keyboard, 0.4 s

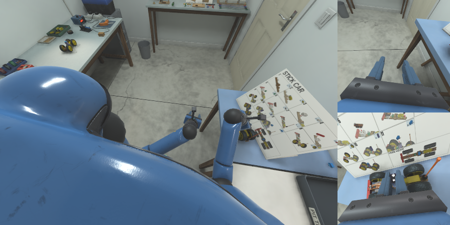R 455 591 278, 74 65 17, 10 16 -98, 15. L 173 658 365, 32 58 75, 92 0 -39, 49. Base. Camera 1477, 0 86 51, 100 0 0

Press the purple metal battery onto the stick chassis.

R> d1 f2 k1 x15
